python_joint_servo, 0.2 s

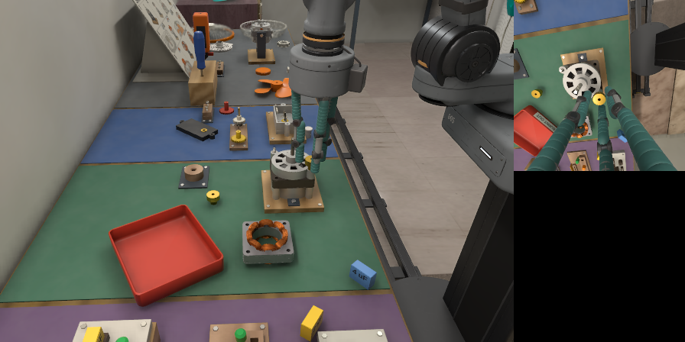R joints -7 -1 5 138 -11 42 -126, 444 52 101, 1 0 -100, -83 -56 -1, 32. Torso joints 703. Base. Camera 569 663 489, -3 -83 -56, -100 4 -1
arm.servo_j([-0.127, -0.017, 0.092, 2.412, -0.191, 0.733, -2.205])
arm.gripper.move(0.032)
torso.move(0.703)
base.move(0.000, 0.000, 0.000)

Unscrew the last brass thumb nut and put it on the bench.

arm.servo_j([-0.203, 0.107, 0.094, 2.409, -0.195, 0.735, -1.765])
